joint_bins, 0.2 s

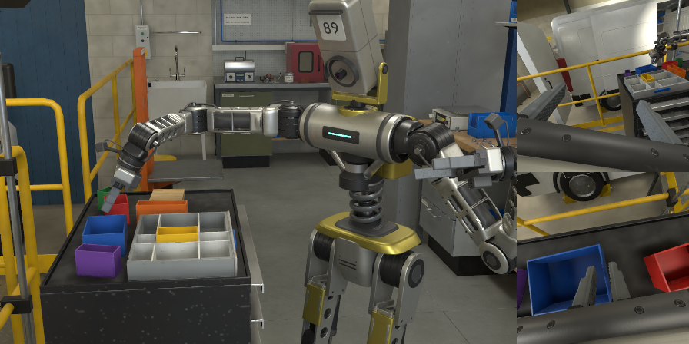R joints 87 60 -86 88 -118 78 66, 565 -409 90, 40 -28 -87, -57 -82 0, 20. L joints -7 37 70 128 118 -85 131, 300 361 286, 75 -66 -7, -63 -66 -41, 110. Torso joints 480. Base. Camera 1313 911 586, -68 -68 -27, -71 70 0

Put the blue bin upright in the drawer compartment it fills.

125 128 127 128 126 125 129 46 128 128 128 128 128 128 128 255 128 128 128 128
